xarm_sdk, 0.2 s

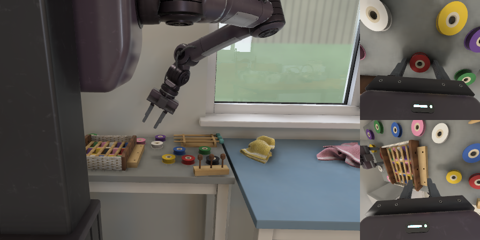R 447 -118 147, 1 50 -87, -1 -87 -50, 38. L 520 232 16, 0 0 -100, 100 -2 0, 68. Camera -468 -228 411, 96 0 -27, 0 -100 1
right.set_servo_cartesian([446.5, -118.1, 147.4, -150.0, 0.1, -0.9])
right.set_gripper_position(292)
left.set_servo_cartesian([519.7, 231.6, 15.7, -179.9, 0.2, 89.0])
left.set_gripper_position(528)

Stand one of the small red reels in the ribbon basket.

right.set_servo_cartesian([446.2, -118.0, 147.5, -149.9, 0.1, -0.9])
left.set_servo_cartesian([519.8, 231.2, 12.9, -179.9, 0.2, 89.0])
